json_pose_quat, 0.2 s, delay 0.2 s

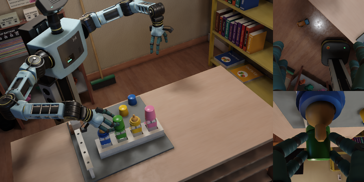R 547 -304 178, 43 55 -72, -77 64 2, 33, tips 19 -24 131, 19 24 131, -19 27 131, -19 -27 132. L 539 267 254, 0 0 -100, 0 -100 0, 112, tips 19 66 131, 19 -66 131, -19 -66 131, -19 66 131. Base. Camera 1146 -994 1107, -41 64 -64, 88 45 -11
{"right": {"position": [0.547, -0.304, 0.178], "rotation": [0.335, -0.391, 0.841, 0.170], "gripper": 0.033, "thumb": [0.019, -0.024, 0.131], "index": [0.019, 0.024, 0.131], "middle": [-0.019, 0.027, 0.131], "ring": [-0.019, -0.027, 0.132]}, "left": {"position": [0.539, 0.267, 0.254], "rotation": [0.001, -1.000, 0.000, 0.001], "gripper": 0.112, "thumb": [0.019, 0.066, 0.131], "index": [0.019, -0.066, 0.131], "middle": [-0.019, -0.066, 0.131], "ring": [-0.019, 0.066, 0.131]}, "base": [0.000, 0.000, 0.000]}

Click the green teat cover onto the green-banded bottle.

{"right": {"position": [0.547, -0.304, 0.167], "rotation": [0.335, -0.390, 0.841, 0.169], "thumb": [0.019, -0.024, 0.130], "middle": [-0.019, 0.001, 0.122], "ring": [-0.019, 0.000, 0.123]}, "left": {"rotation": [0.000, -1.000, 0.000, 0.002]}}
